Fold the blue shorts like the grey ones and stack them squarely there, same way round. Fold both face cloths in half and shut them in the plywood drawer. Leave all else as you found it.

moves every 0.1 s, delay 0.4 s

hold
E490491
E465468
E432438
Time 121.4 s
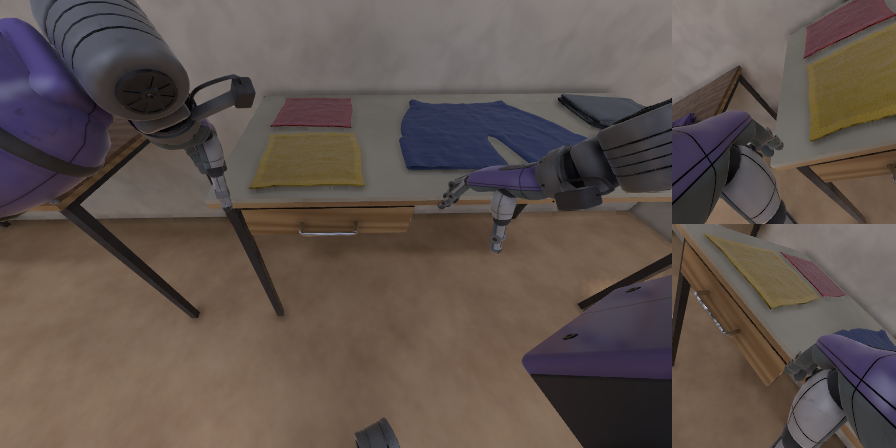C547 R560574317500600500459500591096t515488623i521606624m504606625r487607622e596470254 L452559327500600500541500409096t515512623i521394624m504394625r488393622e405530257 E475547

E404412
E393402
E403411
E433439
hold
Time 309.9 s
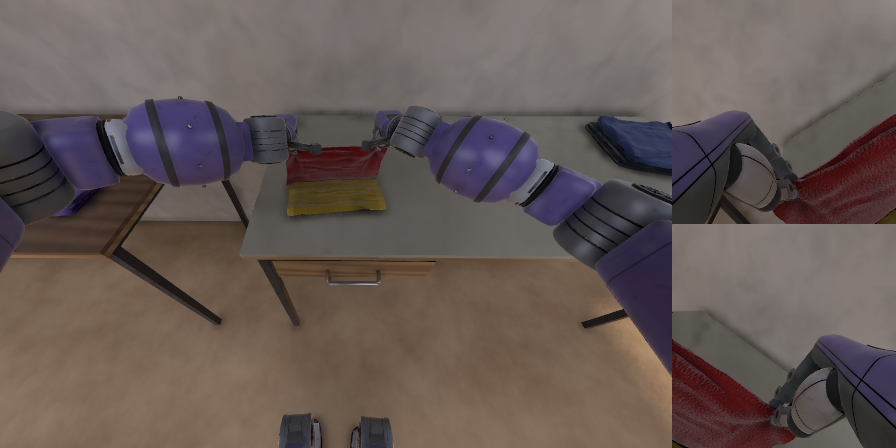C552 R529586383498591542495458591000t515539624i522551626m503549625r488547622e585553287 L473586379498590543505543410000t516460624i521446627m505451625r487453621e415535293 E500552

R500509491 L500510491
R500510491e505502496 L500509491499500500500
R500509491499500500500 L499509491
R500509491 L499510491
R500510491 L499510490499500500500e498502499
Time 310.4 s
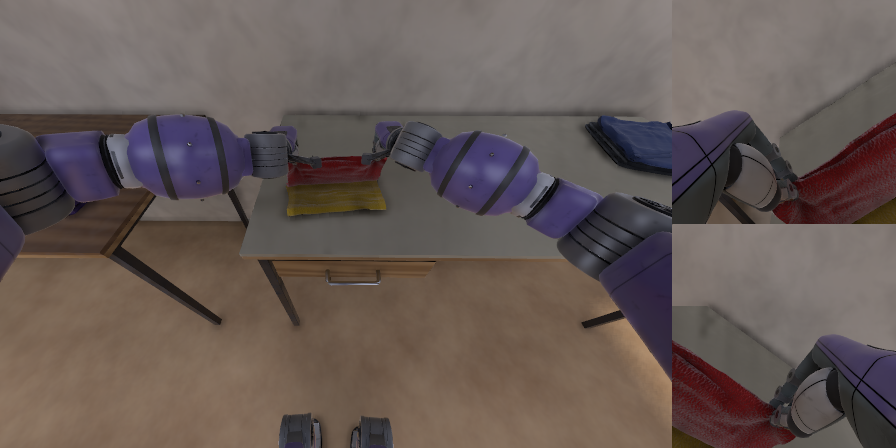C552 R529591379498591541495458591000t515539624i522551626m503549625r488547622e587556284 L473591375498591542505542409000t516460624i521446627m505451625r487453621e414537292 E500552

R500511490499500500500 L500510490e498501499
R500510490 L500510491499500500500
R501510491499500500500 L500510491
R500510491498500500500 L499510491498500500500
R500510491 L500510491m500513493
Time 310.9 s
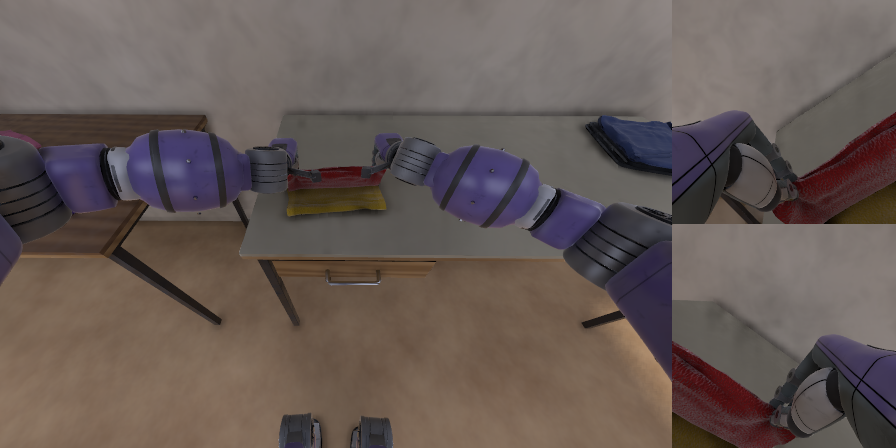C552 R529596374498591541495459591000t515539624i522551626m503549625r488547622e589558282 L473596370498591540505540409000t516460624i521446627m505451625r487453621e412539290 E500552

R500509491 L500510491
R501509491499500500500 L500509491499500500500
R500510491 L499509491t505458476
R500510492499500500500 L499510492498500500500
R500509492499500499500 L499510492
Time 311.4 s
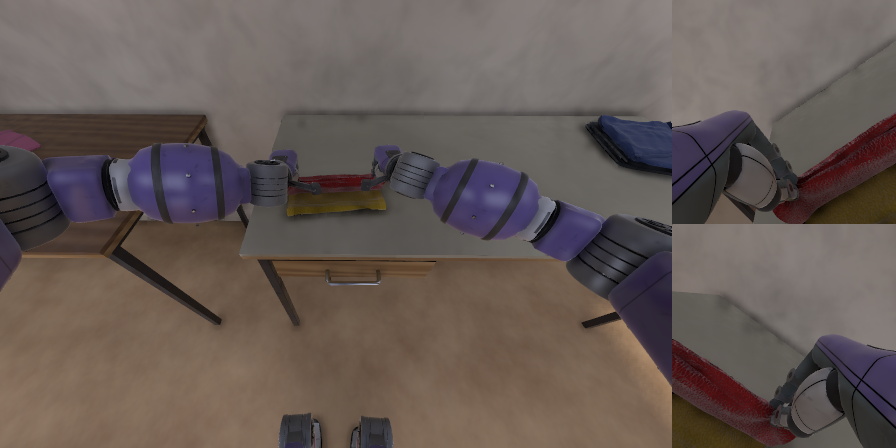C552 R529601369498592538495461592000t515539624i522551626m503549625r488547622e590560280 L473601365498592539505539408000t516460624i521446627m505451625r487453621e411541289 E500552

R501508493 L500508492i497529485
R500508493499500500500 L500508492499500500500
R500509493498500500500 L500509493e501501500
R500509493 L500509493499500500500
R500508493 L500507493499500500500
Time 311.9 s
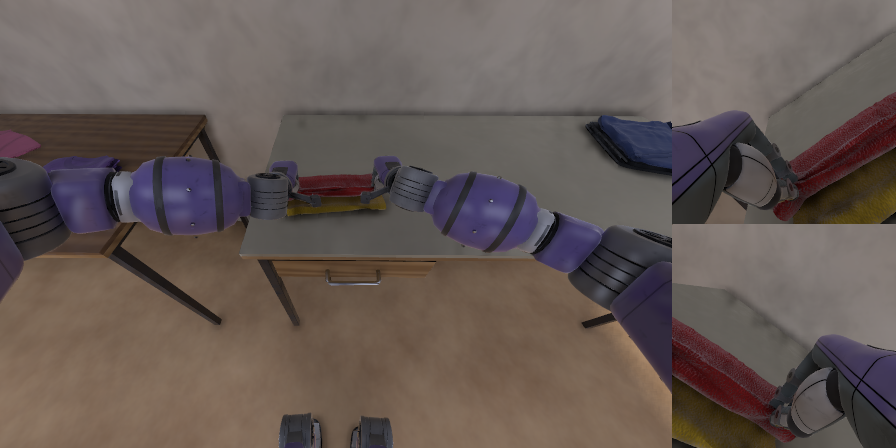C552 R529606364498593537495463593000t515539624i522551626m503549625r488547622e591563277 L472606360498593537505537407000t516459625i521446627m505451626r487453621e410544288 E500552

R500508493499500500500 L499508493
R500507493 L499508493499500500500
R501507494499500500500 L500508494
R501505496 L500505496
hold
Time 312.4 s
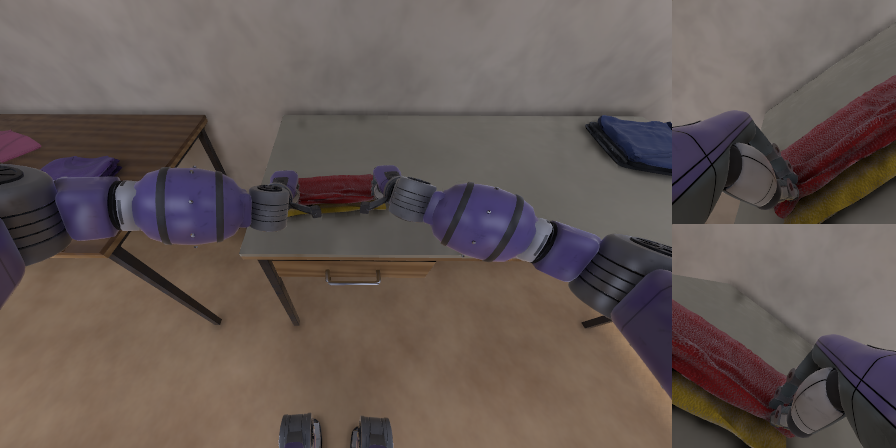C552 R529610361498594535495465593000t515539624i522551626m503549625r488547622e592565276 L472610357498594535505535406000t517459625i522446627m505451626r487453621e410546288 E500552

hold
R500500496e503497500 L500501497
R500500492 L500501494
R500500490500501500500 L499500492499501501500
R500501490 L499500493
R500501489500502500500 L499500493500502500500
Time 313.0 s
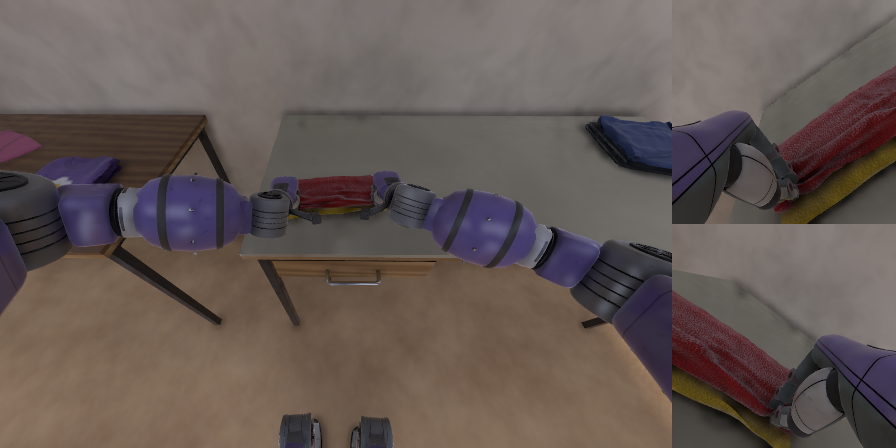C552 R529612359498594534495466594000t515539624i522551626m503549625r488547622e592566275 L472612355499594535505535406000t517459625i522446627m505451626r487453621e410547287 E500552

R501501489 L500501492
R500500488500501500500 L499501491500501500500
R501500488500502500500 L500501491500501500500
R500500487 L500501491500502500500e496497498
R500501487 L499500491
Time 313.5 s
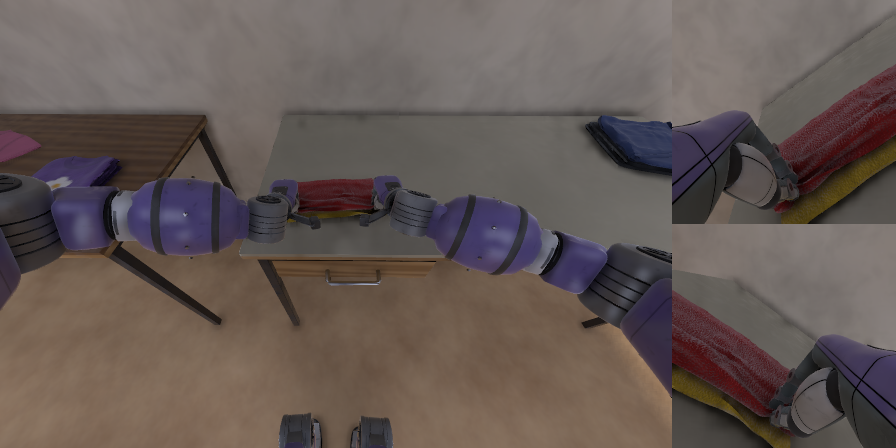C552 R529613354499594534497466594000t515539624i522551626m503549625r488547622e594566273 L472612351499594534503534406000t517459625i522446627m505451626r487453621e408547286 E500552

R500501487499501500500 L499500491500502500500
R501501488499502500500 L500501491
R501500489500502500500 L500501491499501500500
R500501488e502500498 L500501492499501500500
R500500489500501500500 L499501492
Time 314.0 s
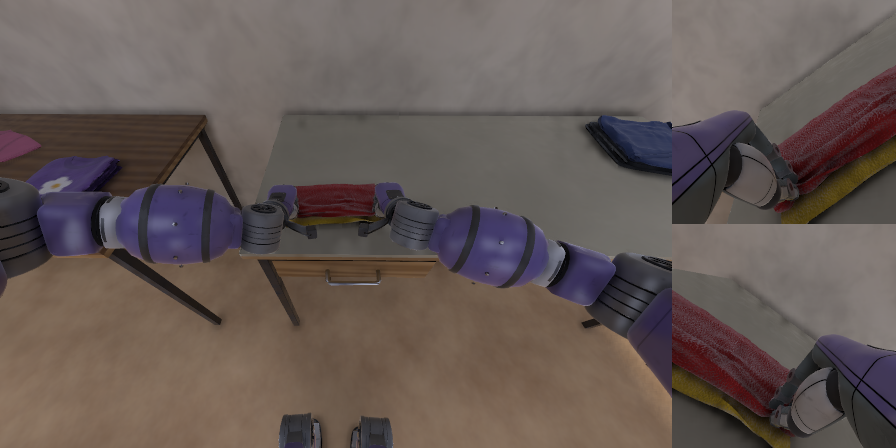C552 R529613348499594535499465594000t515539624i522551626m503549625r488547622e595568270 L472613347500594535501535406000t517459625i522446627m505451626r487453621e406547284 E500552

R500500490500502500500 L499501492500502501500
R500501490 L499500493
R500501491 L500501493500501500500
R501500494
hold
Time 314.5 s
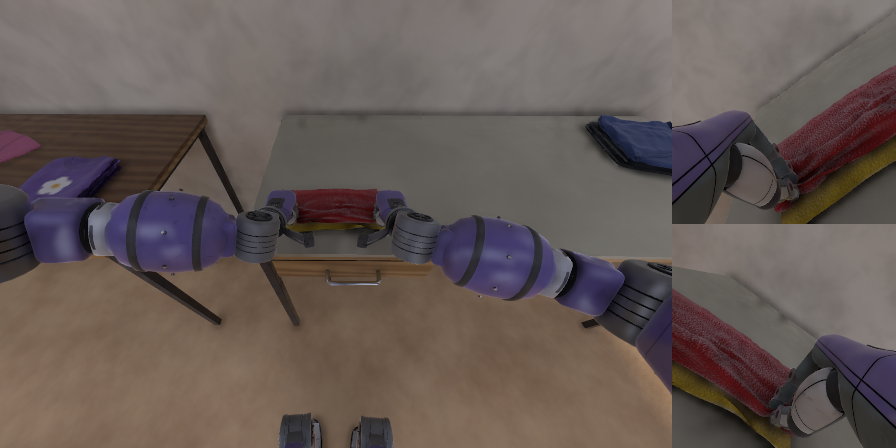C552 R529613342500594534502466594000t515539624i522551626m503549625r488547622e597568268 L472613342501594534499534406000t517459625i522446627m505451626r487453621e404547283 E500552

L500500500
hold
Rt506541477i496473486m502488494 Lt504459476i497529486
R500500499499501500500t503528486i497484492m501497497r499507501 L499500499499500500500t502472486i498518492m499504496r500493501
R500500499498501500500t501502497i499506499m501513500r499517501 L499500499498500500500t499501497i499495499m499488499r499485501
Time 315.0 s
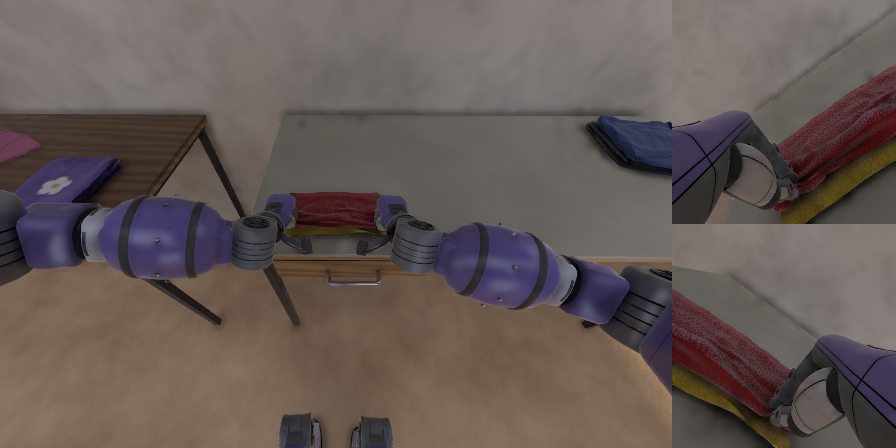C552 R529613338501594534503466594000t515539624i522551626m503549625r488547622e597569267 L472613340501594534497534406000t517459625i522446627m505451626r487453621e403548282 E500552

R500500499498500500500t500482500i500520501m500521501r499528502 L500500498498500500500t498522500i499481499m499476500r499478501
R500499499498500500500t499477500i498520499m501519500r500519500 L500500498498500500500t498526500i499480499r500479500
R500499498497500500500t500478501i498520499m500516500r501509498 L500499498497501500500t499522501i500480498m500484500r501486499
R500499498497500500500t500491500i499509499m500508500r501504498 L500499499497501500500t500508500i500492499m500494500
R500499498497500500500t500499500i500503500 L500499498497500500500t500501500i500499500
R500499498497500500500
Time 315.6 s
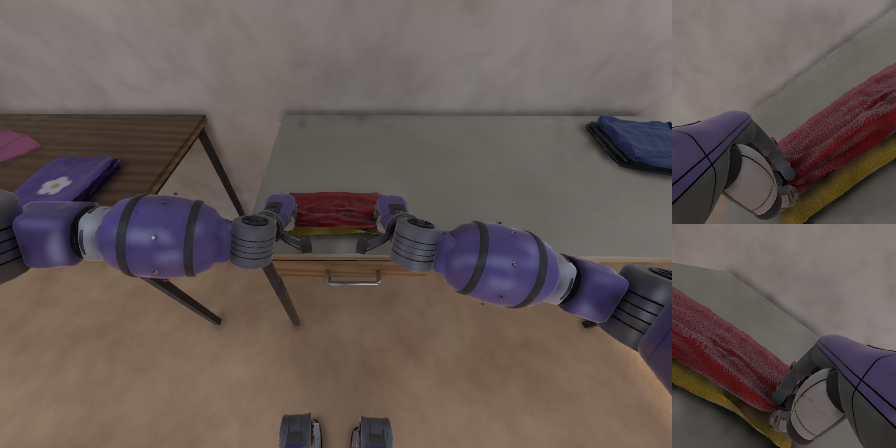C552 R529613337501595532503468595018t515531624i522563626m504565625r486569624e597569267 L472613339501595532497532405020t516469624i521435626m504434625r486434623e402547282 E500552

R500499498 L500499498498500501500i500502500
R500499498498499500500 L500499498497500501500
R500500498498500500500 L501499498497500500500i500501500
R499500498497500500500 L500500498498500500500
R499500495496500500500 L500500495497500500500e500495501
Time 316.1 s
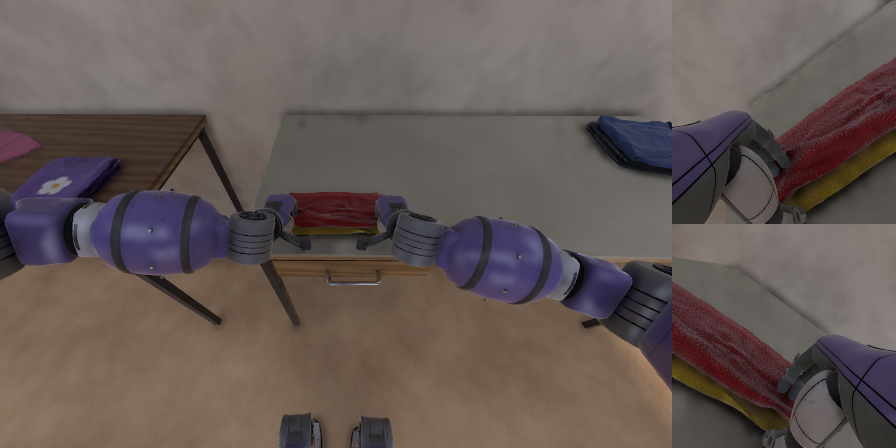C552 R529612336501596527504473596043t515518624i521576625m504575625r487576621e597568268 L472612338501596528497528404043t515482624i521424625m504425625r487424622e402546282 E500552

R500499492496500500500 L500500492495500500500e499494501
R501500489495500500500 L500500489495500500500e499495500
R500501488495500500500 L500500488495500500500
R499499488495500500500 L500499488495500500500
R500500487496500500500 L500500488495500500500
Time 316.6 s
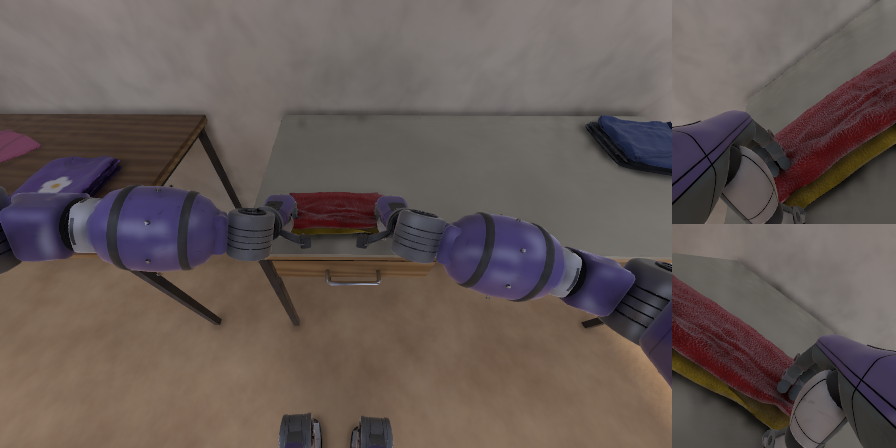C552 R529612334501598522503478597043t515518624i521575625m504575625r487576621e598567268 L472612336501597523497523403043t515482624i521425625m504425625r487424622e402545282 E500552

R500499487499500500500 L500498488
R499498486502500500500 L499495488
R498496487503500500500e503500497 L498492488
R497494488504500500500e502499499 L498491489
R497494489503500500500 L498490490
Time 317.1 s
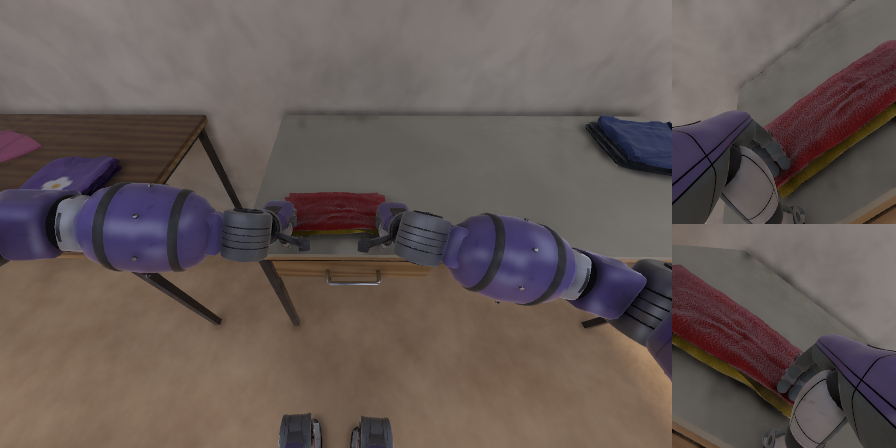C552 R529612328500599515503485599043t515518624i521575625m504575625r487576621e599567268 L472612329500599514497514401043t515482624i521425625m504425625r487424622e401543282 E500552

R497494490503500500500 L498490491
R497495491 L498490491
R497495491502500500500 L498492492
R497495492502500500500 L498492493e496493498
R498496493502500500500 L498492493
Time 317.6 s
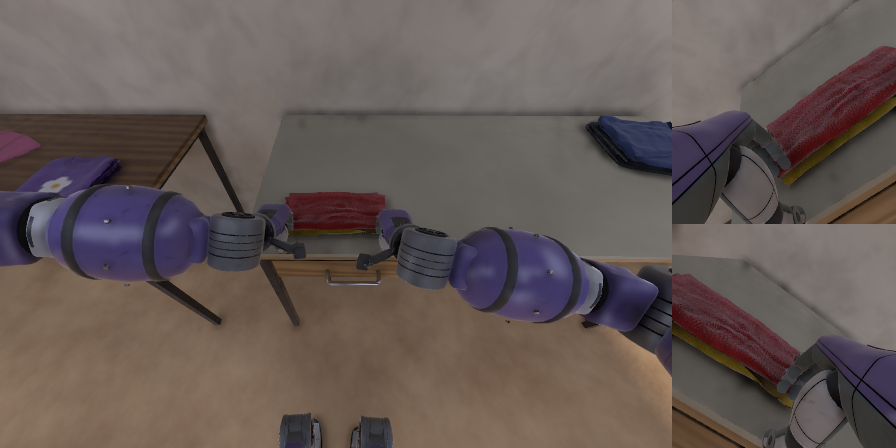C552 R528610321500598520503480598043t515518624i521575625m504575625r487576621e600567266 L471608324501599514497514401043t515482624i521425625m504425625r487424622e398542280 E500552

R499497495
hold
R500500500 L501500500
hold
R499500499t500503500i500497500m500497500r500497500
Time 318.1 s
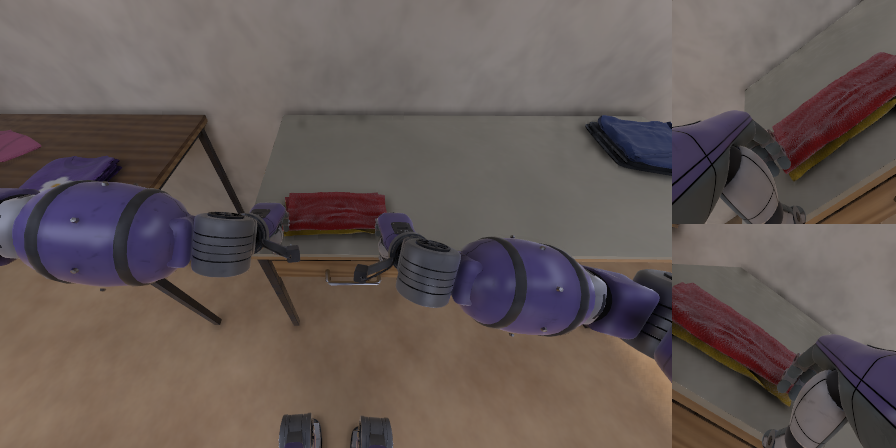C552 R526607318500597524503476597043t515518624i521575625m504575625r487576621e600568265 L470604320500599514497514401043t515482624i521425625m504425625r487424622e396539278 E500552

R497502492504500499500t500506500m500499500
R494503484507499499500t501517497i499492499m500496499
R492505479509499500500t500504500i500498500m500498500
R492506479510500500500t500496500i500501500m500499500
R491509478511500500500t499491502
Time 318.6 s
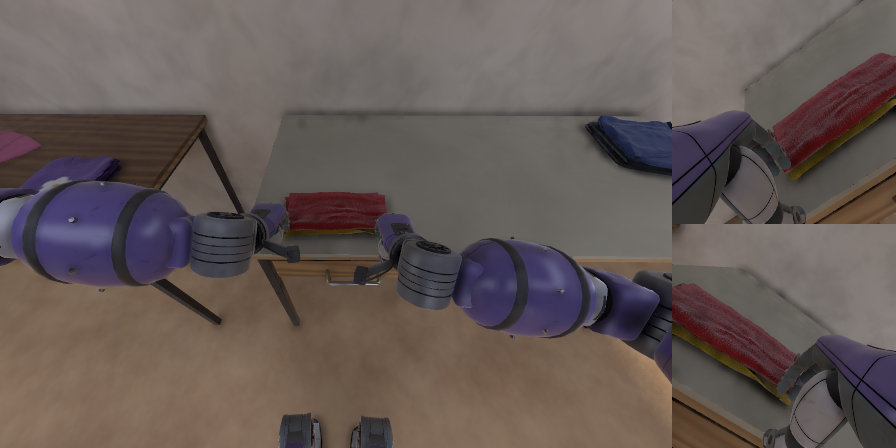C552 R526607317501597525503475597040t515520624i521574625m504574625r487574621e600568265 L470603320500599514497514401043t515482624i521425625m504425625r487424622e396539278 E500552

R490512478513499500500t500495501e492517489
R490514481514499500500
R490516485514500500500
R490519490513500500500
R490523494511500500500
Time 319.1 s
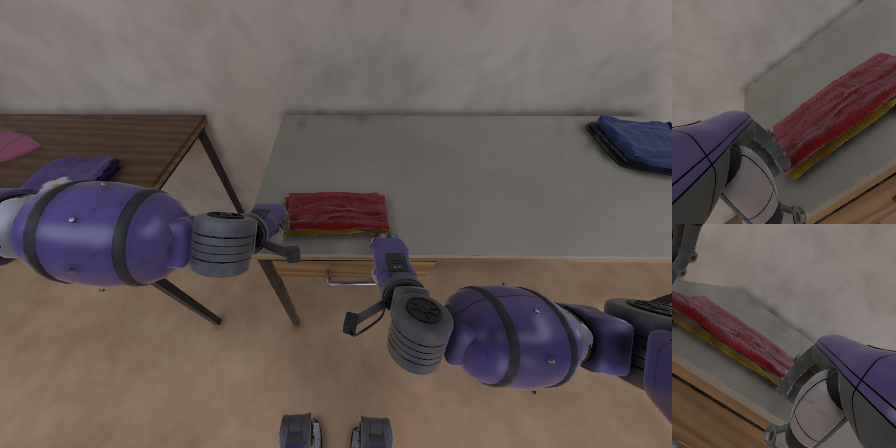C552 R522610307501591541502459591035t515522624i521572625m504572625r487573621e597576260 L470603320500599514497514401043t515482624i521425625m504425625r487424622e396539278 E500552

R491524496509499500500
R492524496508499500500e488511496
R494524497507500500500
R494524499506500500500
R495522499505500500500
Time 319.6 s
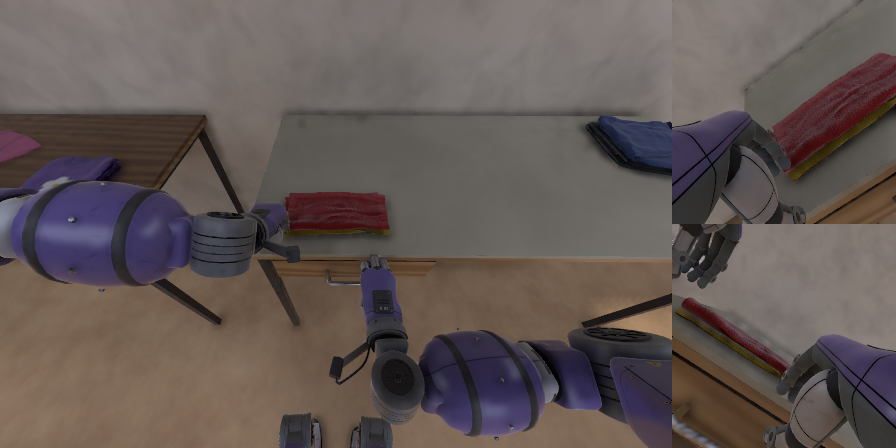C552 R517619302501579561502439579036t515521625i521572625m504572625r487573621e592585254 L470603320500599514497514401043t515482624i521425625m504425625r487424622e396539278 E500552

R497520499504500500500
R498513499
R499505500501500500500
hold
hold
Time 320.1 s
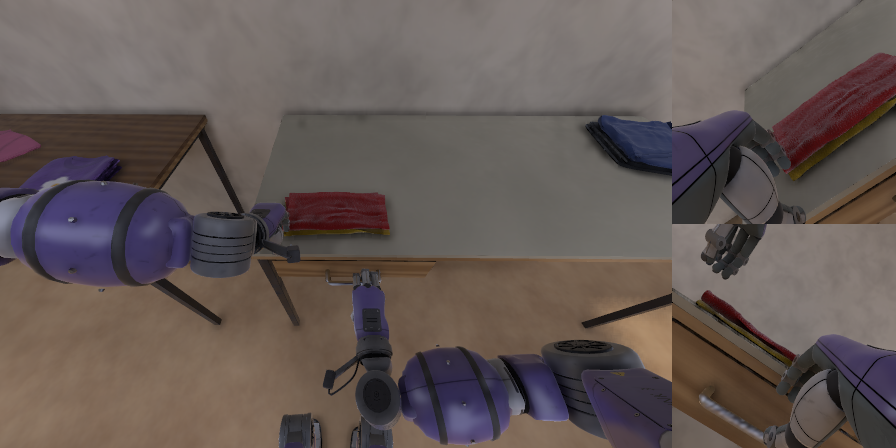C552 R514631301501572570501430572036t515521625i521572625m504572625r487573621e585590252 L470603320500599514497514401043t515482624i521425625m504425625r487424622e396539278 E500552

R501503503
R501507507
R500509510
R500509510e496499506
R500510510
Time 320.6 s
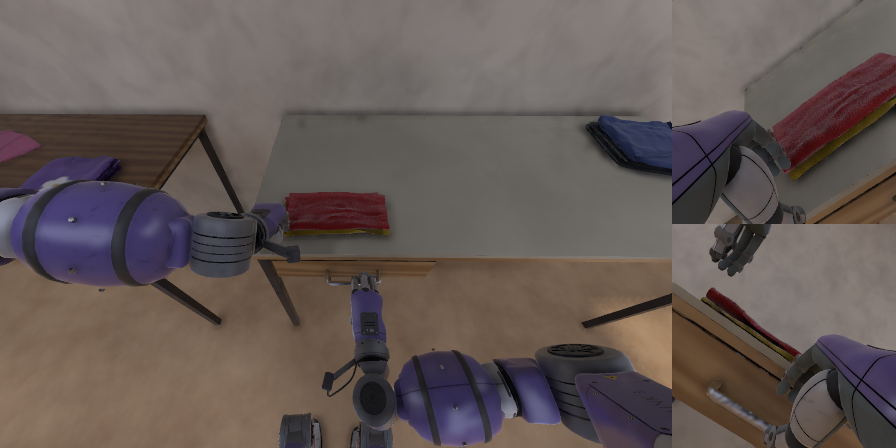C552 R513633301501571571501429571036t515521625i521572625m504572625r487573621e584592251 L470603320500599514497514401043t515482624i521425625m504425625r487424622e396539278 E500552

R500510510
R500511510 L500500500
R500510509
R500509509
R500508508
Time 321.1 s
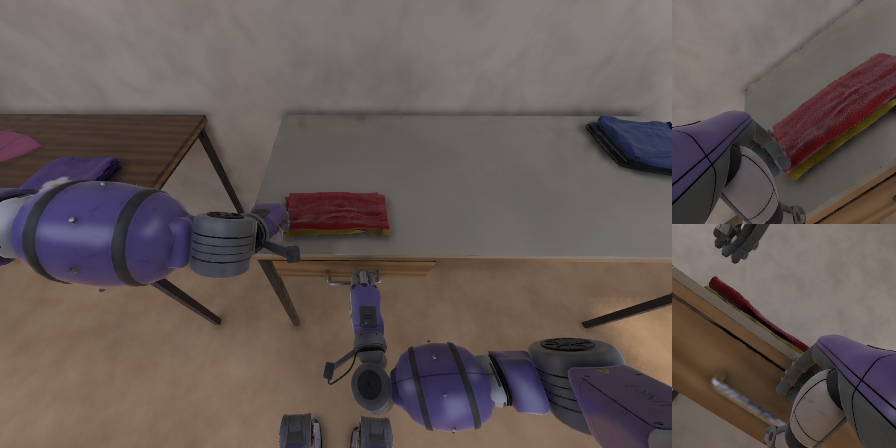C552 R513638306501571571501429571036t515521625i521572625m504572625r487573621e582592253 L470603320500599514497514401043t515482624i521425625m504425625r487424622e396539278 E500552

hold
hold
R500500500
hold
Rt500504500i500498500m500498500r500497500
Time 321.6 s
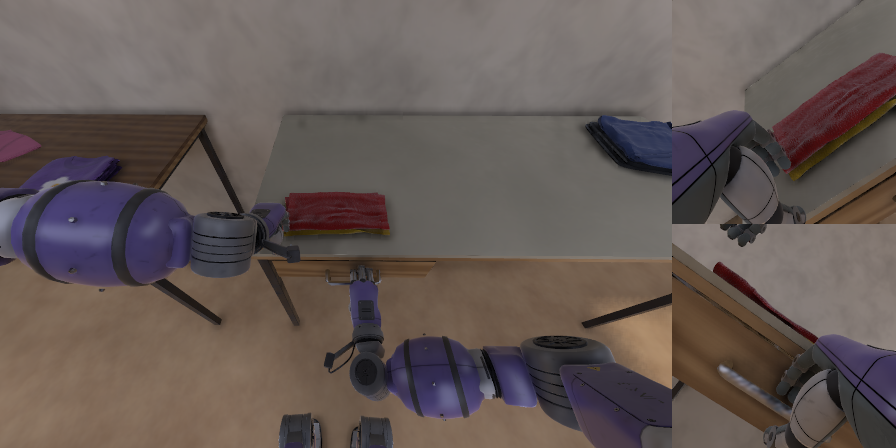C552 R513643310501571571501429571036t515521625i521572625m504572625r487573621e580592253 L470603320500599514497514401043t515482624i521425625m504425625r487424622e396539278 E500552

Rt500506500i500496500m500495500r500495500
Rt500506500i500496500
Rt500505500i500496500m500495500r500495500
Rt500505500i500496500m500495500r500495500
Rt500504500i500496500m500495500r500495500
Rt500504500i500496500m500495500r500495500
Rt500505500i500496500m500495500r500495500
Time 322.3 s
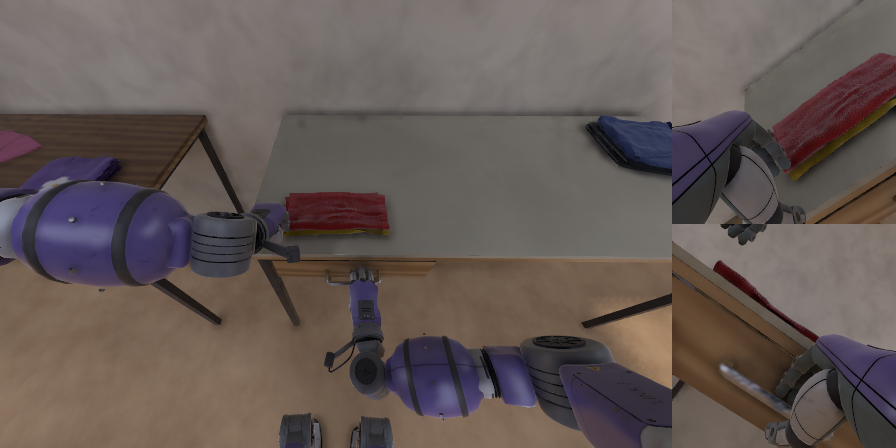C552 R513643310501571571501429571027t515527625i521569625m504568625r487569621e580592254 L470603320500599514497514401043t515482624i521425625m504425625r487424622e396539278 E500552

Rt500505500i500496500m500495500r500495500
Rt500505500i500496500m500495500r500495500
Rt500505500i500496500m500495500r500495500
Rt499501500i500495500m500495500r500500499
Ri500495500m501500500r500501499
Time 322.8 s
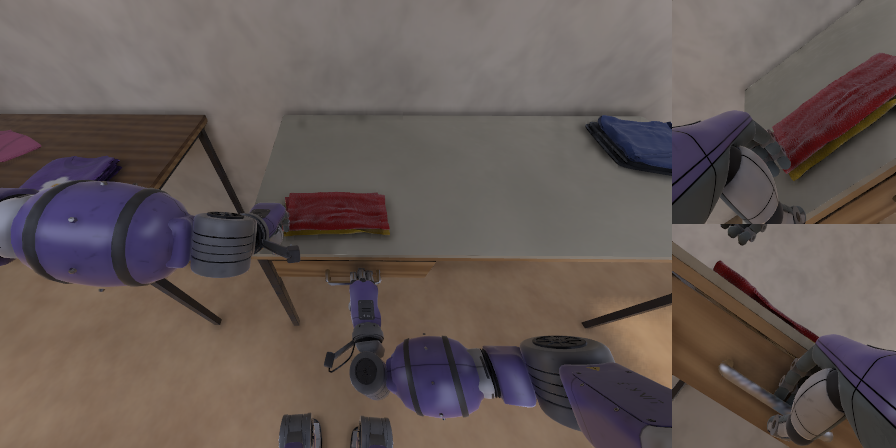C552 R513643310501571571501429571014t515533625i521563625m504561625r487561622e580592254 L470603320500599514497514401043t515482624i521425625m504425625r487424622e396539278 E500552

Rt500500499i500495500m500501499
Rt500503499i500499500m500498499
Rt502518494i499492497m500493498r501498500
Rt504532485i499484492m501489495r501496499
Rt505540477i498478488m501486493r501494498
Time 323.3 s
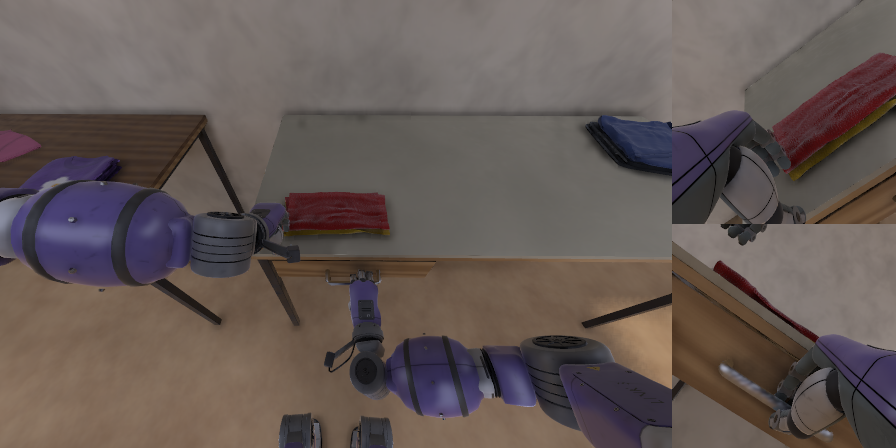C552 R513643310501571571501429571005t515536625i521556626m504556626r487559621e580592254 L470603320500599514497514401043t515482624i521425625m504425625r487424622e396539278 E500552

Rt505538478r500494498
Rt505536479m501489494r500494498
Rt504534480m501492495
Ri497480490r501494498
hold
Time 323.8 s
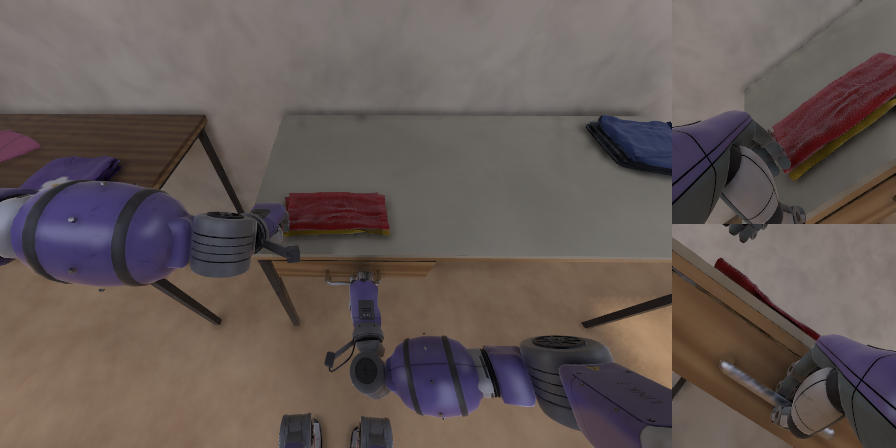C552 R514644311501571570501430571000t516542623i522553624m504552624r488557621e580592253 L470603319500599514497514401043t515482624i521425625m504425625r487424622e396539278 E500552

hold
hold
hold
hold
hold
hold
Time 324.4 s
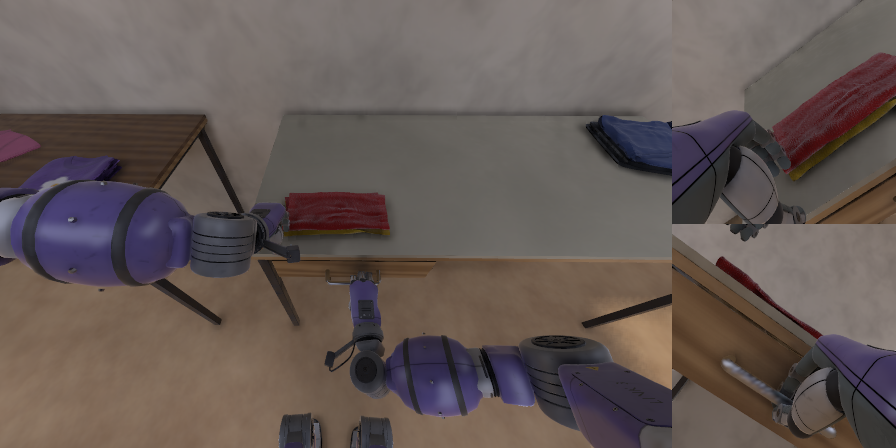C552 R514644311501571570501430571000t515543623i520553624m504550624r488555621e580593253 L470603319500599514497514401043t515482624i521425625m504425625r487424622e396539278 E500552

Rt505533481i499479489m501493496r501494497
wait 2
R499494494
R499494491
R499494488t505534479i498480490m499491495r500496498
R499494486
R499494485
R499494485
R499494485e501500498
R499494484
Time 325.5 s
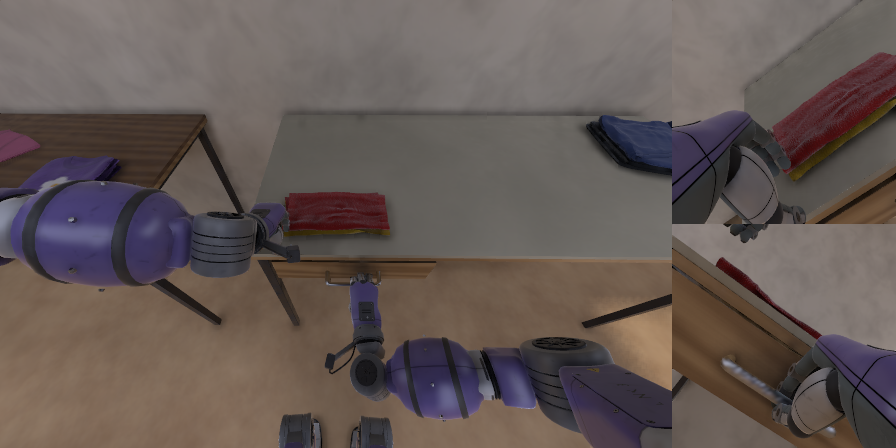C552 R514644309501571570501430571000t516544623i521553624m505551624r488556621e580593252 L470603319500599514497514401043t515482624i521425625m504425625r487424622e396539278 E500552

R499494484
R499494484
R499494484
R499494483
R499494484
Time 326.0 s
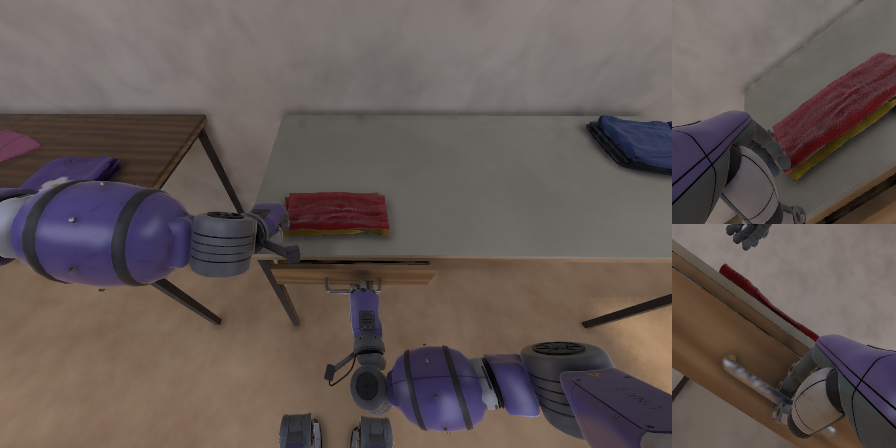C552 R513645304501571570501430571000t515544622i521553624m502550624r487556621e580593251 L470604319500599514497514401043t515482624i521425625m504425625r487424622e396539278 E500552

R499494484
R499494485
R499494485
R499494486
R500494487
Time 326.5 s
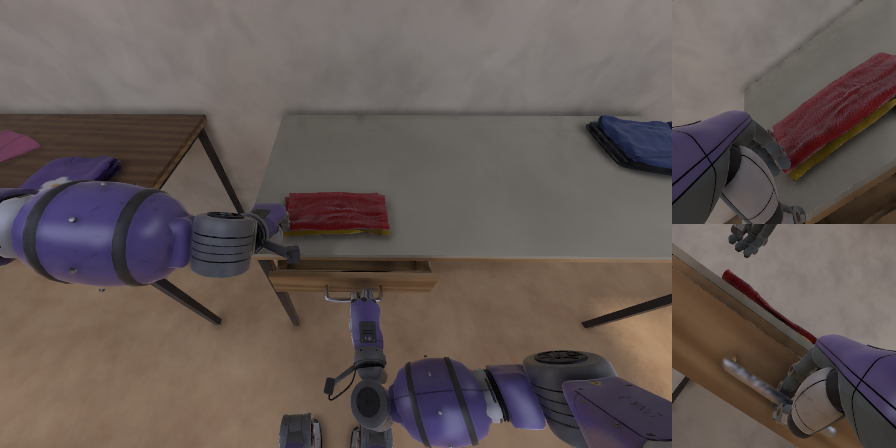C552 R513645299501571570501430571000t515544622i521553624m502550624r487556621e580594248 L470604319500599514497514401043t515482624i521425625m504425625r487424622e396539278 E500552

R500494490
hold
R499494494
hold
hold
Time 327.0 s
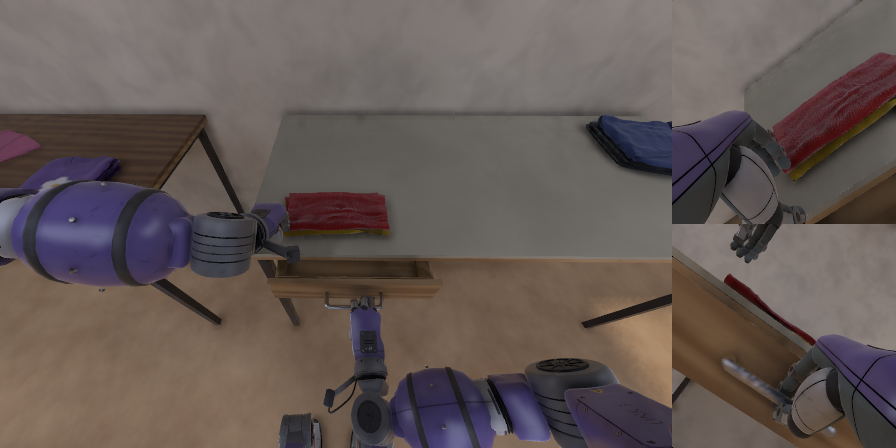C552 R513645294501571570501430571000t515544622i521553624m502550624r487556621e581595246 L470604319500599514497514401043t515482624i521425625m504425625r487424622e396539278 E500552

R500495491
R500497488
R500498487e499501498
R500498488
R500498490
hold
Rt505532481i498478489r501495498
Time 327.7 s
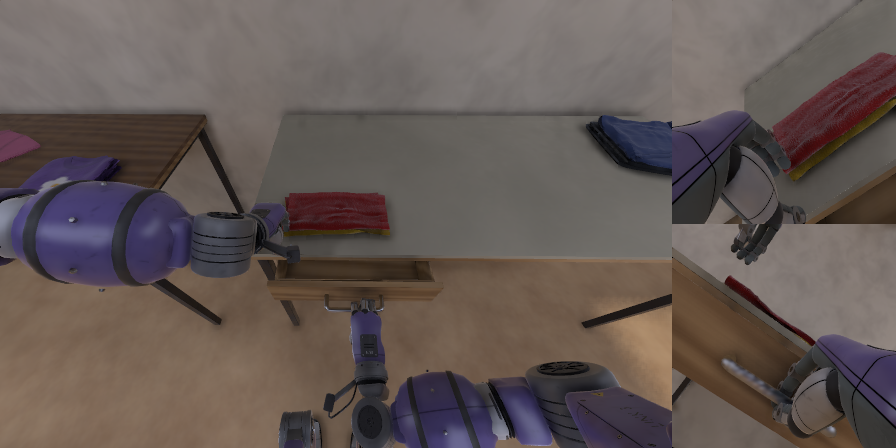C552 R513645293501571571501429571000t515545622i521554624m502550624r487556621e581595245 L470604319500599514497514401043t515482624i521425625m504425625r487424622e396539278 E500552

hold
B499500500
B491500500
B477500500
B461500500
B449500500
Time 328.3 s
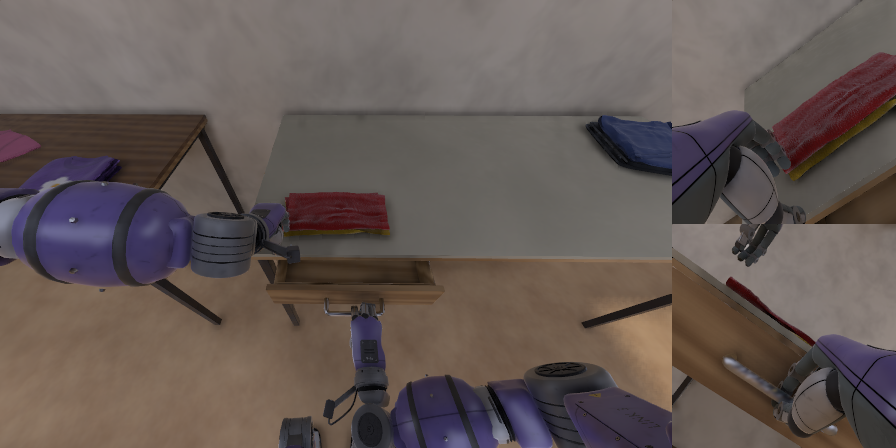C552 R513645291501571571501429571000t515546622i521554625m502550624r488556621e580596245 L470604319500599514497514401043t515482624i521425625m504425625r487424622e396539278 E500552

B443500500
R500497494 B443500500
B451500500
B465500500
B482500500
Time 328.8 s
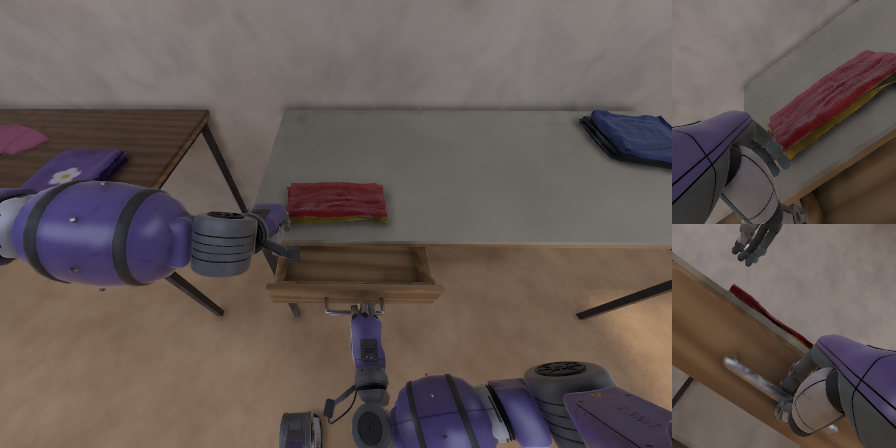C552 R513645291501571570501430571000t515546622i521555625m502550624r488556621e580596245 L470604319501599514497514401043t515482624i521425625m504425625r487424622e396539278 E500552

Rt505531482i498477488m503490495
hold
hold
hold
Rm499493495
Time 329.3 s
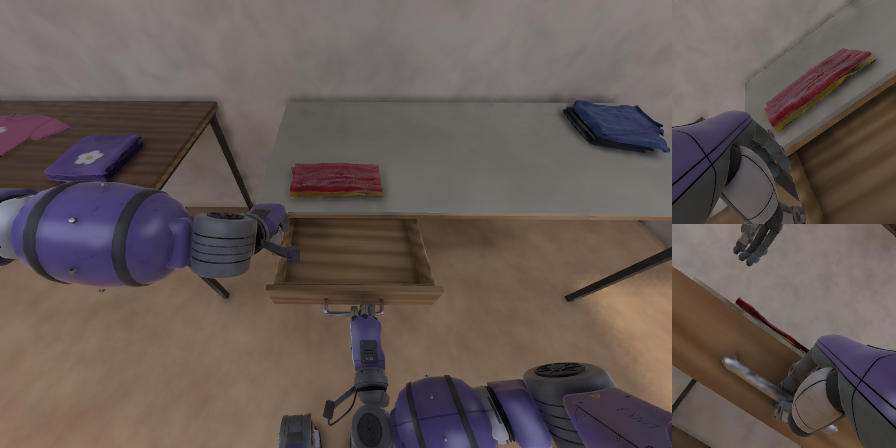C552 R513645291501571571501429571000t515546622i521555625m502550624r488556621e580596246 L470603320501599514497514401043t515482624i521425625m504425625r487424622e396539279 E500552

Rt504531481i497478489
hold
hold
R500500497500500500500
R500500494
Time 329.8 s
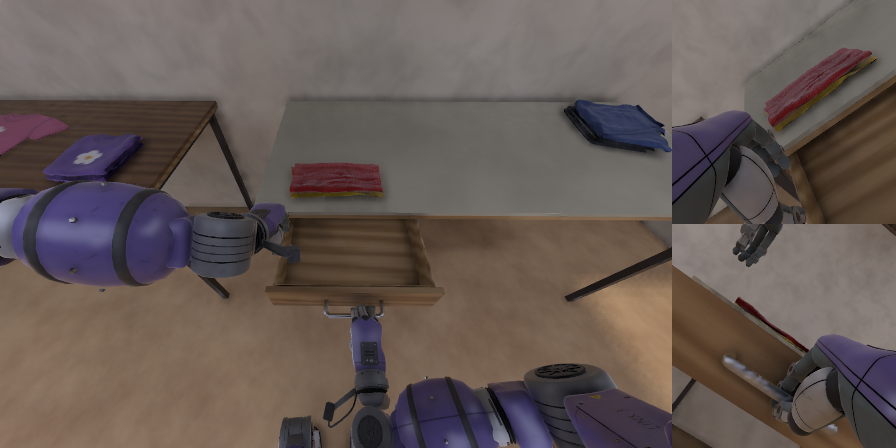C552 R513645290501571570501430571000t516546622i522553624m506548624r488555621e580596245 L470604320500599514497514401043t515482624i521425625m504425625r487424622e396539278 E500552

R500499491
R500499488t505530482i497477488
R500499486m501492495
R500499486
R500499486
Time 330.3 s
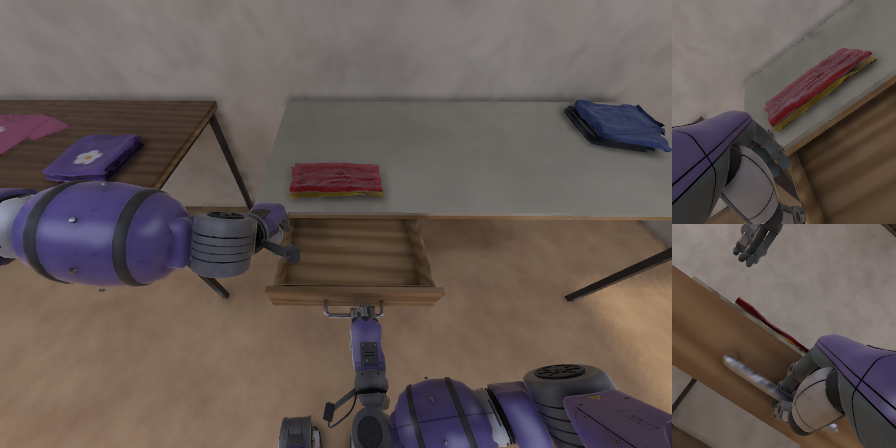C552 R513646290501571571501429571000t515547622i522554625m504549623r488555621e580596244 L470604320500599514497514401043t515482624i521425625m504425625r487424622e396539278 E500552

R500499485m499492496
R500499485t504529483
R500499485i497476487
R500499485m500492495
R500499485
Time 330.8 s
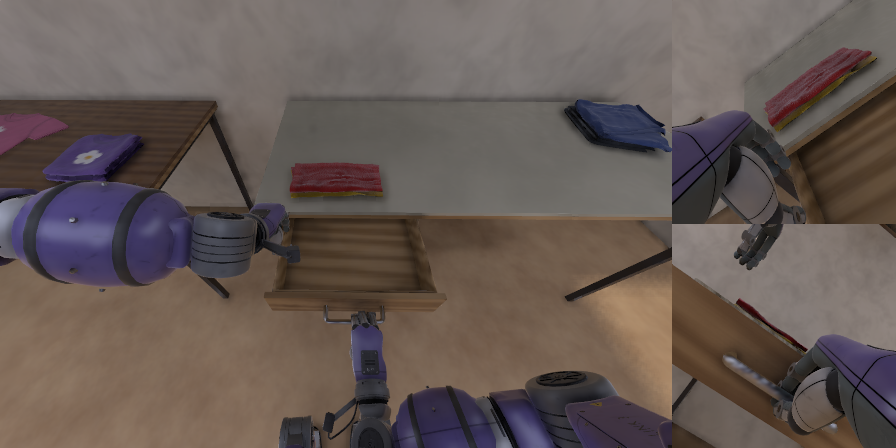C552 R513646286501571570501430571000t516547622i522554625m506549623r488555621e580596242 L470604319500599514497514401043t515482624i521425625m504425625r487424622e396539278 E500552

R500499486
R500499487
R500499487e501502489
R500499487e502502486
R500499489
